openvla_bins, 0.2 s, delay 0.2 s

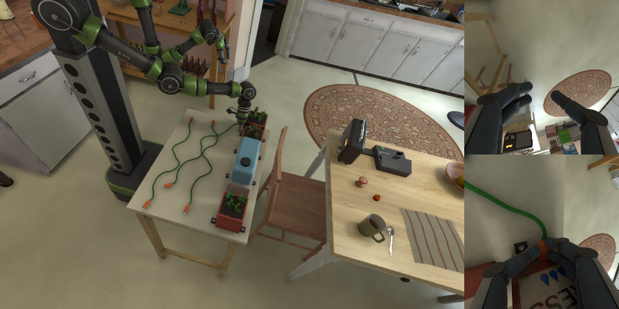R 55 -160 1209, 2 32 95, 26 -92 30, 7, tips 0 -10 142, 12 13 145, -12 15 146. L -34 -572 1323, 28 54 80, 39 -82 42, 29, tips 0 23 145, 12 -23 146, -12 -23 146. Base. Camera 877, 12 -62 -77

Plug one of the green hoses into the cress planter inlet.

126 127 128 128 128 128 0 128 128 128 128 128 128 128 128 128 128 128 128 128 128 128 58 128 128 128 128 128 128 128 128 128 128 128 128
